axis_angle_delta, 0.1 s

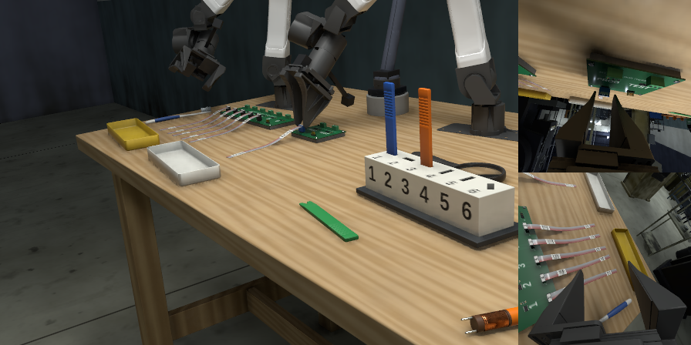R 295 -366 119, 71 44 -55, 70 -38 60, 75. L 271 -13 33, 69 -10 -71, 15 99 1, 29. Camera 1161 946 334, -59 -75 -30, -76 64 -10

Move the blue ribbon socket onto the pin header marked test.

left position: 0.2 0.0 -0.6; rotation: 0.91 0.40 -0.08 0.1
